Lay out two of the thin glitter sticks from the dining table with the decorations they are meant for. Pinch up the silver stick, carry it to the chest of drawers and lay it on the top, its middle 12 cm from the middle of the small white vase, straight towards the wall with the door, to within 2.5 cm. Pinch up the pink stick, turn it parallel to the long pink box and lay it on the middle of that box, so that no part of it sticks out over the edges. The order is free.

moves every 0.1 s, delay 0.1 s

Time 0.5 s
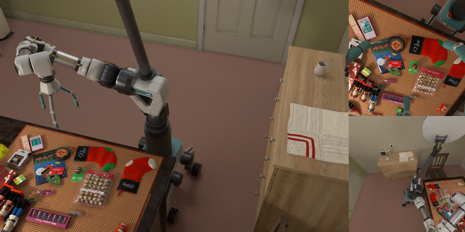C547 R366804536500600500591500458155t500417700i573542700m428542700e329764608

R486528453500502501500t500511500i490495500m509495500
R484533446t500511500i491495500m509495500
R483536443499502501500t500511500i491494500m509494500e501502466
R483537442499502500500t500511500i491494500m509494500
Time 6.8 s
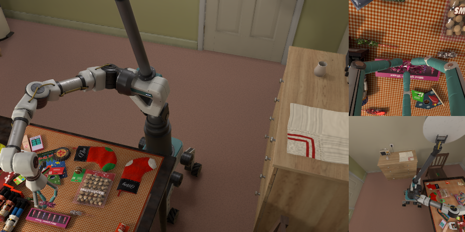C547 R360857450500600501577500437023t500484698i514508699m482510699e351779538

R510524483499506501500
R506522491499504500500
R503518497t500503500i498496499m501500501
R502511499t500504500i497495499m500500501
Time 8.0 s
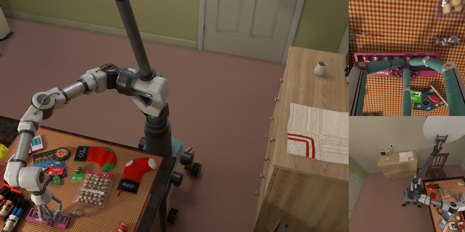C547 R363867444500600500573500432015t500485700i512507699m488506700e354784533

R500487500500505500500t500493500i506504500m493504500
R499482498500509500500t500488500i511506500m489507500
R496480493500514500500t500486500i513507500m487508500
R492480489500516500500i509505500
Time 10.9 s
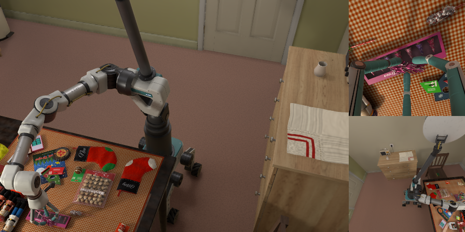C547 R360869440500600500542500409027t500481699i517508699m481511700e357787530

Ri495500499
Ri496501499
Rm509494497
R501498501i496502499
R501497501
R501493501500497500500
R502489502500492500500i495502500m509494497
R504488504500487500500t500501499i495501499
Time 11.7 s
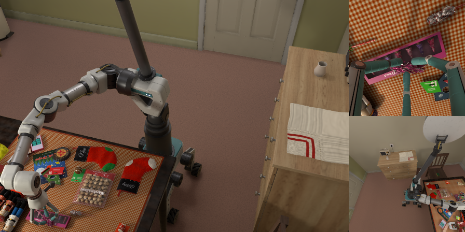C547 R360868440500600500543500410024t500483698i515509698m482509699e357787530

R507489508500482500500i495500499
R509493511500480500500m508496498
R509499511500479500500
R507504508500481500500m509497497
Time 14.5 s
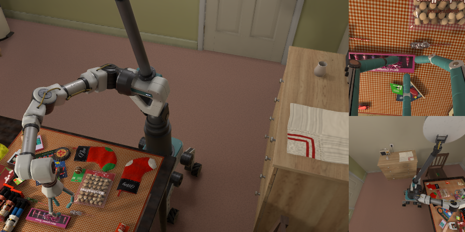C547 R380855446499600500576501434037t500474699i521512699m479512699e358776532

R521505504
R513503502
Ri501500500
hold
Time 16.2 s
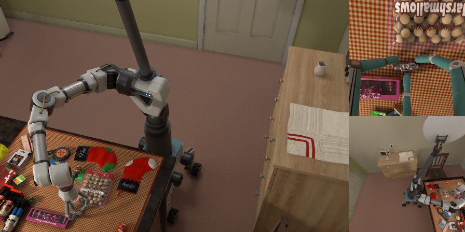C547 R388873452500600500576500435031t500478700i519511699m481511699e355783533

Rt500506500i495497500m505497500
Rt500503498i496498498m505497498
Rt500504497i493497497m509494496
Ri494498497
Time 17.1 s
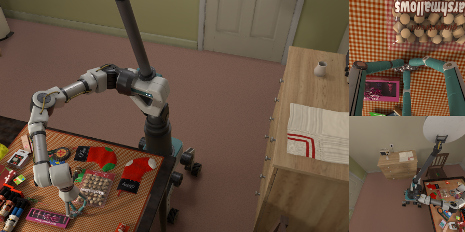C547 R388874452500600500576500435015t500487698i512506698m486508699e355783533

R501484500500498500500
R501474501499494500500i495502499m509494496
R501463501499489500500m509493496
R501452501500483500500
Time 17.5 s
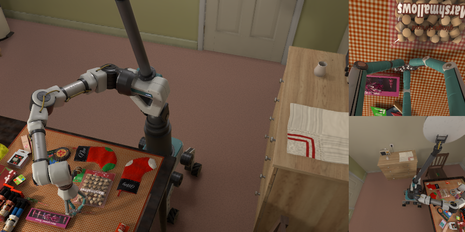C547 R388867452500600500579500439015t500487698i511506698m486508699e355780534

R502443501500479500500m508494497
R502436500500477500500i496502499m508495497
R502433501500476500500
R501432501500476501500
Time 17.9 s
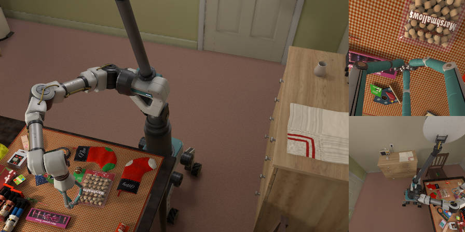C547 R388848452500600500592500460015t500487698i511506698m486507699e356773536

R502437501500476501500
R502444501501476500500
R502455501501477500500i497502499m509494496
R501467500500480500500
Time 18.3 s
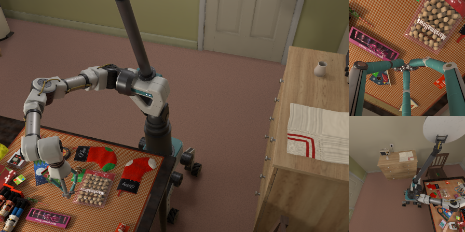C547 R388828452500600500599500489015t500487698i511507698m486507699e359766536

R501478500500486500500
R501488501500492501500e505495499
hold
hold
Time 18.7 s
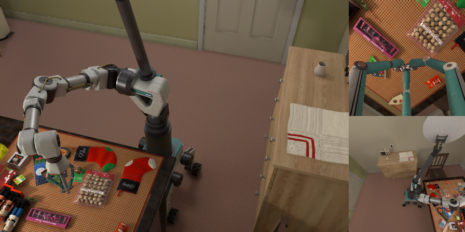C547 R388824452500600500600500499015t500487698i511507698m486507699e361764537

hold
hold
hold
hold
B498500503
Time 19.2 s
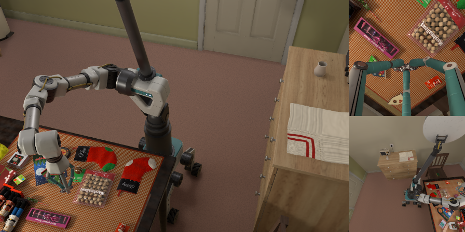C547 R388824452500600500600500499015t500487698i511507698m486507698e361763537

B492500511
B484501523
B475502535
B468502546
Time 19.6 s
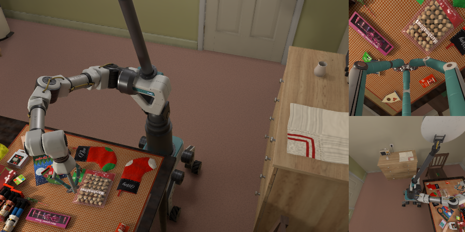C547 R400824452500600500600500505015t500487698i511507698m486507698e369763535

B461501556
B455500564
B450500570
Ri497502500m509495497 B447500575
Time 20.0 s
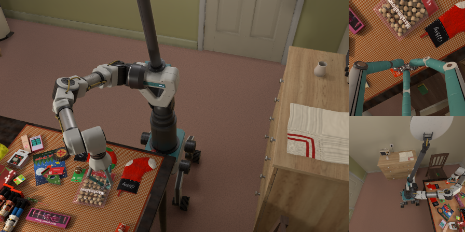C547 R438824458499600500597500524015t500487698i511507698m486507698e391763534

B446500578
B446501578
B447501576
B449501573
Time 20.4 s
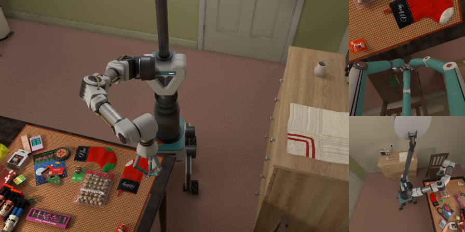C547 R482824476499600500589501545016t500487698i511507698m486508699e419763538

B453500567
R499499501500500499500 B458500559
Ri497501499m510495496 B465501550
B472501541
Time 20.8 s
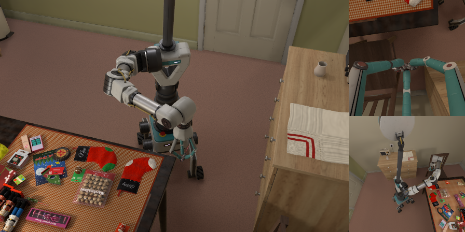C547 R513824497500600500579500561015t500487698i511507698m486508698e439763546

B480501529
R501499501 B489501517
Rm508494497 B497501507
B500505507
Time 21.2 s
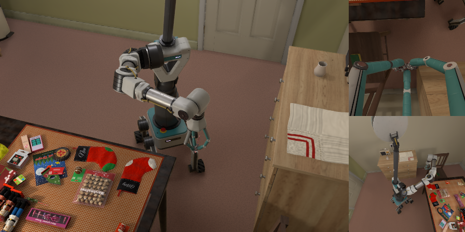C547 R522824504500600500575500566015t500487698i512507698m487508698e446763549

B501511514
B501518524
B501524534
B500530542
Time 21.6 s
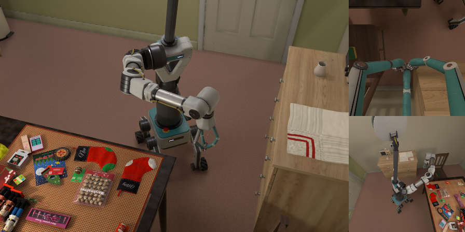C547 R540824508501600500571499571015t500487698i511507698m487507698e462763549

B500535550
B500540557
B500544564
B499548569
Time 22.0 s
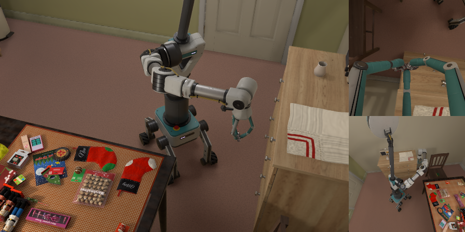C547 R584824526500600500558500581015t500487698i511507698m487507698e500763553

B499551574
B499553578
B499555580
B499557581
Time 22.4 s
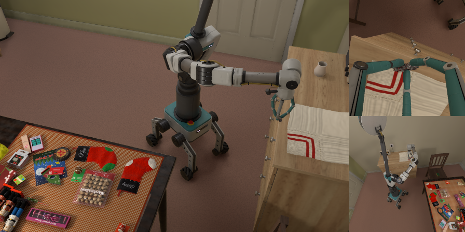C547 R637824561500600500538500593015t500487698i511507698m487507698e549763567

B499557582
B498556582
B498555580
B499554577
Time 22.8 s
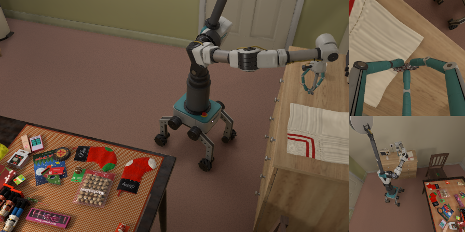C547 R684824610500600500514500599015t500487698i511507698m487507698e596763595

B499551573
B499547568
B500543563
B500539557
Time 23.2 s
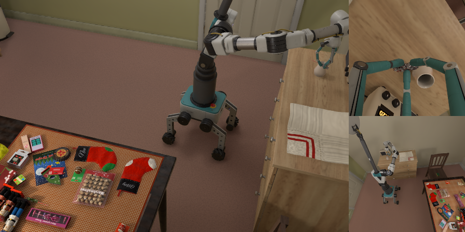C547 R712824660500600500493500600015t500487698i511507698m487507698e630763626

B500534549
B500528541
B500522532
B500516523
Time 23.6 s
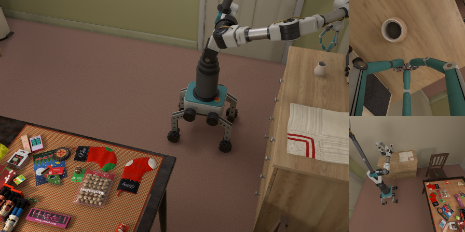C547 R725824694500600500481500598015t500487698i511507698m487507698e647763649

B501510514
hold
hold
hold
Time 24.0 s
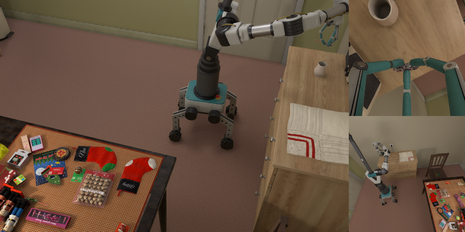C547 R727824700500600500478500598015t500487698i511507698m487507698e650763653

hold
hold
hold
R499499502
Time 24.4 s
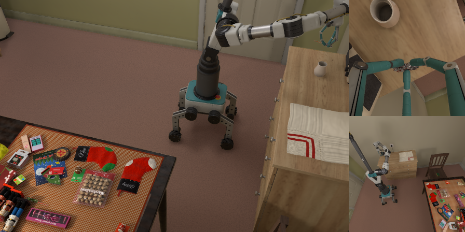C547 R727824699500600500478500598015t500487698i511507698m487507698e650763653

R501503499
R502509496
R505518493
R506527490
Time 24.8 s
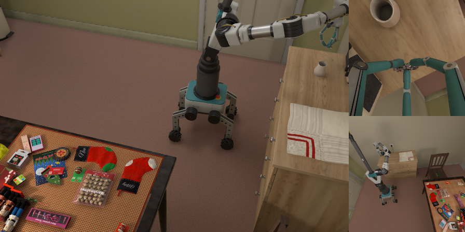C547 R728827698500600500478500598015t500487698i511507698m487507698e650765653

R506536490
R506543491
R503544495
R501542498
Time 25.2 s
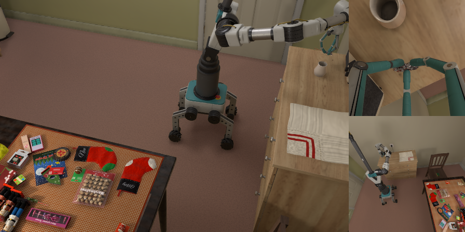C547 R730840695500600500478500598015t500487698i511507698m487507698e652771650

R499535500
R499529500
R499522501
R499516501
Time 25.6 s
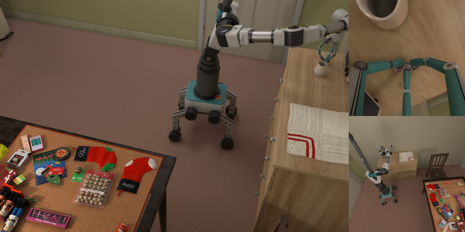C547 R730851694500600500478500598015t500487698i511507698m487507698e653776648

hold
hold
hold
hold
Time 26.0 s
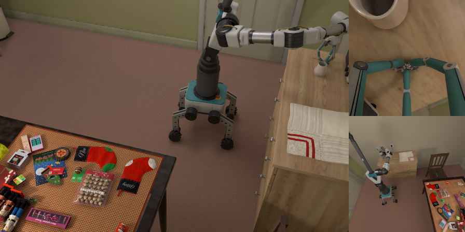C547 R730853694500600500478500598015t500487698i511507698m487507698e653777648

R499501501
R499502501i498501500m506496498
R499502501t500501500i499500500m502499499
R499501501t500499500i501500500m499500500
Rt500498500i501501500m499501500
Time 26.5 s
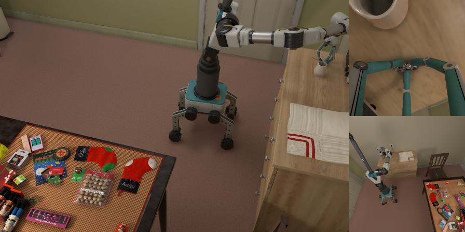C547 R730854694500600500478500598016t500487698i512507698m486508698e653777648

Rt500497500i502502500m499501500
R499495501t500497500i502502500m498501500
R499489502t500494500i506504500m495503500
R499479502t500492501i507504501m494504501
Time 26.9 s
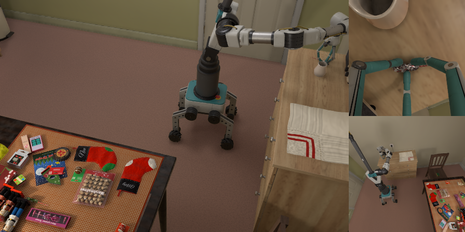C547 R730854694500600500478500598022t500483698i514508698m484509699e653777648

R499470502t500496501i504502501m497501501
R499459502t500493501i506503501m495503501
R497450502t500489500i510505500m491505500
R492444506i509505500m492505500
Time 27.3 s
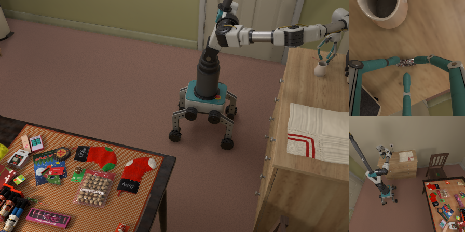C547 R730844695500600500478500598038t500474700i521512699m478513700e652772649

R485443511e493473508
R479450515
R476458518
R478471515
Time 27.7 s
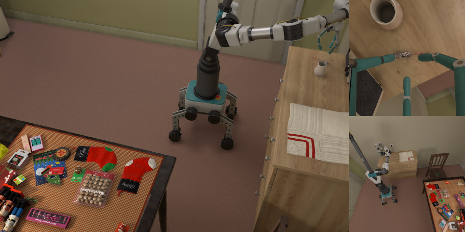C547 R724825698500600500478500598054t500466699i529516699m471517700e649763651

R483480512
R489489507
hold
hold
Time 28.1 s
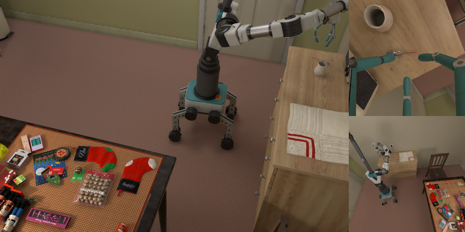C547 R720821701500600500478500598055t500466699i529516699m471517700e647761651

hold
hold
hold
hold
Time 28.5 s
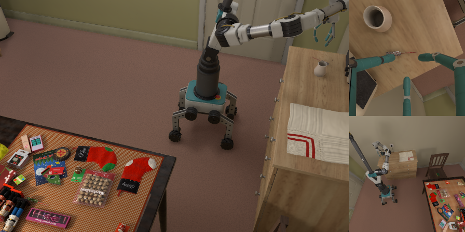C547 R720821701500600500478500598055t500466699i529516699m471517700e647761651

hold
hold
hold
hold
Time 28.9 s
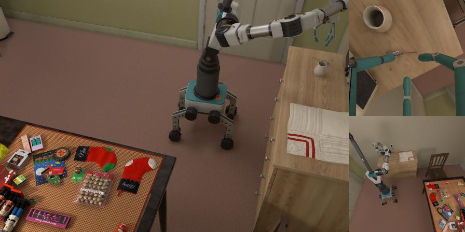C547 R720821701500600500478500598055t500466699i529516699m471517700e647761651

done
